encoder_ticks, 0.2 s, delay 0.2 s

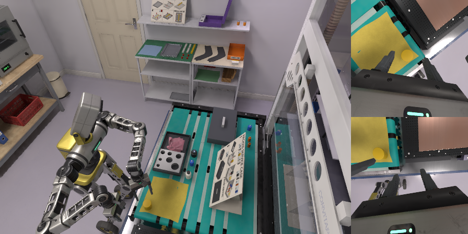R joints 99 74 -76 118 -88 98 34, 405 -320 182, 26 0 -96, 17 -99 4, 56. L joints 97 -9 -84 67 -97 77 28, 477 -182 148, 26 -30 -92, -76 -65 -1, 76. Torso joints 412. Base. Camera 848 -677 1370, -21 67 -71, 96 27 -4
3172,2889,1188,3388,1050,3162,2433,56,3146,1943,1098,2810,941,2921,2366,76,412,0,0,2048

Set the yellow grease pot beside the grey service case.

3172,2885,1187,3386,1049,3166,2435,56,3085,1953,1051,2834,896,2860,2380,76,412,0,0,2048
